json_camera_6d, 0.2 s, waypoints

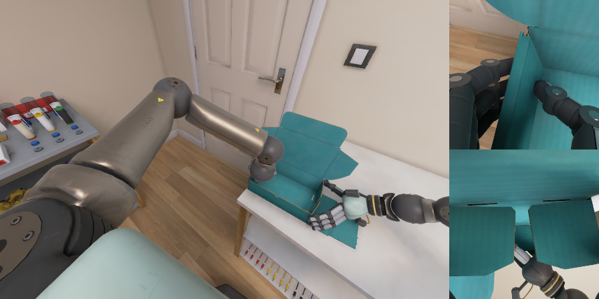R 329 186 600, -71 13 69, -51 59 -63, 126, tips 0 -94 132, 23 93 134, 0 94 134, -23 94 134. L 166 76 721, 23 8 97, 89 40 -24, 14, tips 0 18 143, 23 -14 145, 0 -14 146, -23 -15 145. Base. Head 29 43. Camera 1393, 0 -72 -69
{"right": {"position": [0.329, 0.186, 0.600], "rotation": [0.493, 0.795, 0.353, -0.507, 0.592, -0.626], "gripper": 0.126, "thumb": [0.000, -0.094, 0.132], "index": [0.023, 0.093, 0.134], "middle": [0.000, 0.094, 0.134], "ring": [-0.023, 0.094, 0.134]}, "left": {"position": [0.166, 0.076, 0.721], "rotation": [0.407, -0.913, -0.023, 0.885, 0.401, -0.237], "gripper": 0.014, "thumb": [0.000, 0.018, 0.143], "index": [0.023, -0.014, 0.145], "middle": [0.000, -0.014, 0.146], "ring": [-0.023, -0.015, 0.145]}, "base": [0.000, 0.000, 0.000], "head": [0.514, 0.758]}

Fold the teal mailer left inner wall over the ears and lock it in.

{"right": {"position": [0.329, 0.186, 0.600], "rotation": [0.494, 0.795, 0.352, -0.507, 0.592, -0.626], "gripper": 0.126, "thumb": [0.000, -0.095, 0.132], "index": [0.023, 0.093, 0.134], "middle": [0.000, 0.093, 0.133], "ring": [-0.023, 0.093, 0.134]}, "left": {"position": [0.165, 0.076, 0.721], "rotation": [0.408, -0.913, -0.025, 0.879, 0.400, -0.260], "gripper": 0.000, "thumb": [0.000, 0.000, 0.136], "index": [0.023, -0.004, 0.142], "middle": [0.000, -0.004, 0.142], "ring": [-0.023, -0.008, 0.143]}, "base": [0.000, 0.000, 0.000], "head": [0.514, 0.758]}
